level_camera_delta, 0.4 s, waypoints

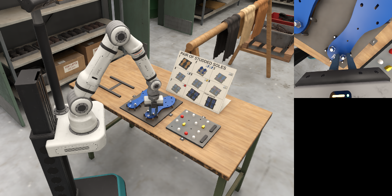R 40 987 1178, 1 100 1, 100 -1 7, 23. Base. Camera 1022, 0 59 80, 100 0 0

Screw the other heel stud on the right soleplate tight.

R500500500500498500477 B500500500
